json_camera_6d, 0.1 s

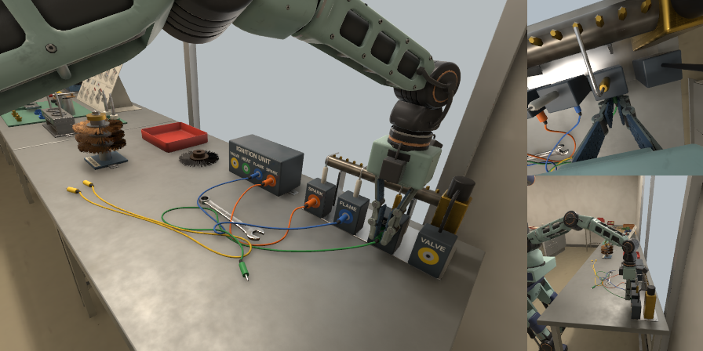R 232 110 548, -5 90 44, 72 34 -61, 10. Base. Camera 390, 5 -89 -45
{"arm": {"position": [0.232, 0.110, 0.548], "rotation": [0.693, -0.289, 0.661, 0.719, 0.340, -0.606], "gripper": 0.010}, "base": [0.000, 0.000, 0.000]}

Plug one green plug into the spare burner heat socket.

{"arm": {"position": [0.231, 0.109, 0.548], "rotation": [0.693, -0.288, 0.661, 0.719, 0.340, -0.606], "gripper": 0.028}, "base": [0.000, 0.000, 0.000]}
